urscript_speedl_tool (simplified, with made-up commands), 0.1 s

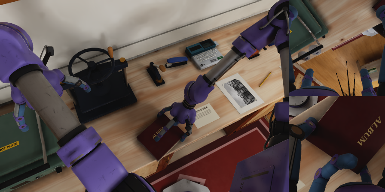R 154 948 359, -28 92 -29, -67 3 75, 155, tips 0 -70 189, 140 0 161, 0 105 181, 26 0 113. L -280 545 279, 0 100 1, 77 0 64, 195, tips 0 110 179, 110 0 179, 0 -110 179, -110 0 179. Camera 979, 0 86 51, 100 0 0

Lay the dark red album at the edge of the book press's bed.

right: speedl(in_tool([-0.005, 0.003, 0.000, 0.02, 0.14, 0.00]), a=5)
right: rq_move(71)
right: set_thumb([0.000, 0.000, 0.000])
right: set_index([0.000, 0.000, 0.000])
right: set_middle([0.000, 0.000, 0.000])
right: set_ring([0.000, 0.000, 0.000])
left: speedl(in_tool([0.000, 0.000, 0.000, 0.00, 0.00, 0.00]), a=5)
left: rq_move(0)
left: set_thumb([0.000, 0.000, 0.000])
left: set_index([0.000, 0.000, 0.000])
left: set_middle([0.000, 0.000, 0.000])
left: set_ring([0.000, 0.000, 0.000])
